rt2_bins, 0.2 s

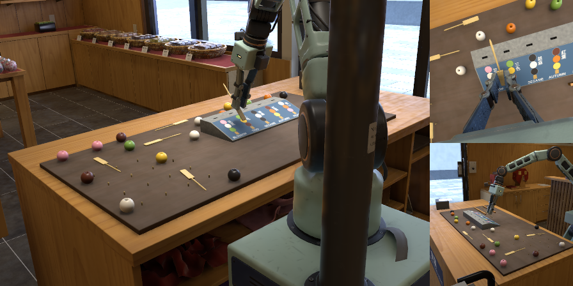R 613 -326 108, 34 1 -94, 4 -100 0, 14. Base. Camera -352 532 468, 74 -58 -35, -63 -77 -5

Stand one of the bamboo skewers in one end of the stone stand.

0 139 91 137 129 97 130 255 128 128 128
